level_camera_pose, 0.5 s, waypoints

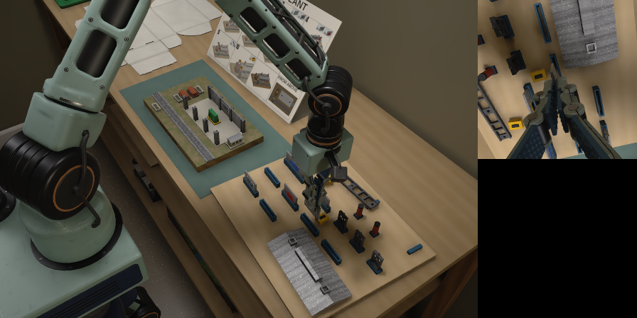R 138 760 595, 0 100 0, -88 0 -47, 2. Base. Camera 871, -2 73 68, 100 2 0
R535690399500600500412500453002 B500500500

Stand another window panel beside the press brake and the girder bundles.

R507685435500600500413500450000
